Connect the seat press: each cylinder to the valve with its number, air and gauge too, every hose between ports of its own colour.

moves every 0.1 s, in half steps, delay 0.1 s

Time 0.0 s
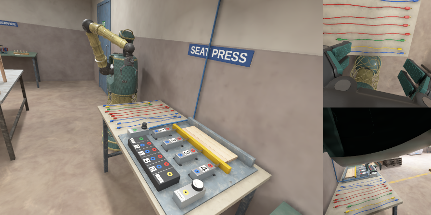C522 R429579616500600500404500471112e325486665

hold
R500496500
R500488500e500488500
R500476502e500474500
R502464502e500464500
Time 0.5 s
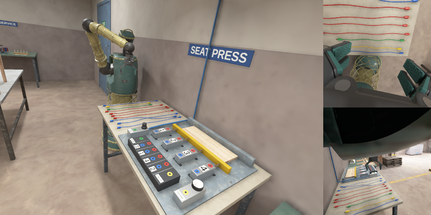C522 R429577616500600501404500471112e325485665

R502454500e500460502
R500448500e499458504
R500454500e500460502
R500460500e500460500
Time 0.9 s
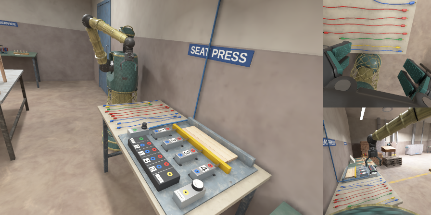C522 R429567616500600501404500471112e325476665

R502462500e500460500
R502464500e500462498
R500462500e500460500
R500460500e500460500
